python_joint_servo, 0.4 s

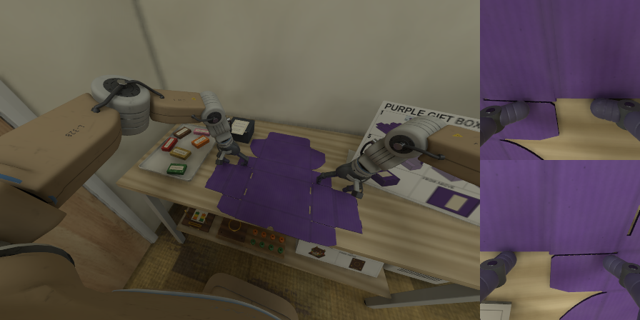R joints 94 17 -107 62 -60 5 46, 558 -183 22, 24 15 -96, -5 99 14, 81, tips 0 -49 146, 0 49 147. L joints 96 19 -116 65 -52 8 50, 557 208 8, 24 -15 -96, 4 99 -15, 52, tips 0 34 133, 0 -34 134. Torso joints 428. Base. Head 19 45. Camera 106 27 519, 66 23 -71, 33 -94 0
right.servo_j([1.644, 0.294, -1.874, 1.079, -1.040, 0.087, 0.806])
right.gripper.move(0.081)
right.move_thumb(0.000, -0.049, 0.146)
right.move_index(0.000, 0.049, 0.147)
left.servo_j([1.678, 0.334, -2.029, 1.131, -0.912, 0.147, 0.864])
left.gripper.move(0.052)
left.move_thumb(0.000, 0.034, 0.133)
left.move_index(0.000, -0.034, 0.134)
torso.move(0.428)
base.move(0.000, 0.000, 0.000)
head.move(0.338, 0.786)

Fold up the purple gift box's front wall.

right.servo_j([1.649, 0.398, -1.819, 1.326, -1.078, -0.012, 0.917])
right.gripper.move(0.082)
right.move_thumb(0.000, -0.050, 0.146)
left.servo_j([1.701, 0.429, -1.985, 1.360, -0.948, 0.042, 0.950])
left.gripper.move(0.053)
left.move_index(0.000, -0.034, 0.133)
head.move(0.336, 0.786)
